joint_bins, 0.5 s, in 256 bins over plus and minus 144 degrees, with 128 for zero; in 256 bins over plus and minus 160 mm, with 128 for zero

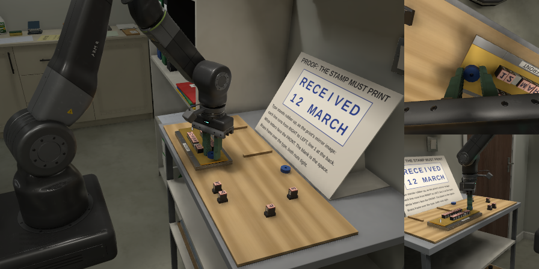R joints -15 37 102 0 41 168, 484 45 49, 0 0 -100, -44 90 0, 25. Torso joints 485. Base. Camera 108 -727 554, 36 81 -46, 91 -41 0

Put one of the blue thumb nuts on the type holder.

128 128 128 128 128 84 93 128 128 128 128
